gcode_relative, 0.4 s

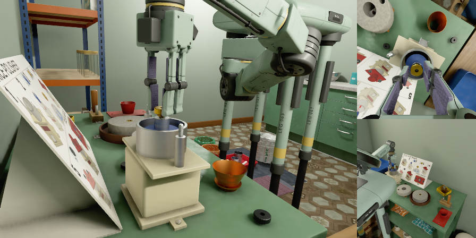R 726 235 1050, 0 0 -100, -25 97 0, 34. Base. Camera 965 590 1135, -60 -76 -26, -79 61 5

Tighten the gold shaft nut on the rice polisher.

G91 G1 X0.3 Y0.7 Z-0.2 A0.1 B0.1 C46.5 S34.0
